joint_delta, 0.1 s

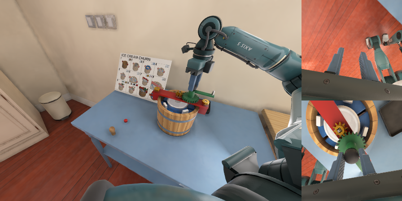R joints 101 71 -79 106 -80 109 -163, 404 -359 260, 0 0 -100, 36 -93 0, 31. L joints 123 69 -102 111 108 -104 16, 387 331 273, 0 0 -100, -44 -90 0, 34. Torso joints 304. Base. Head -23 39. Camera 108 -33 503, 72 -30 -63, -39 -92 0

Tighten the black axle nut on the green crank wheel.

R500500500500500500501485 B500500500 E500500
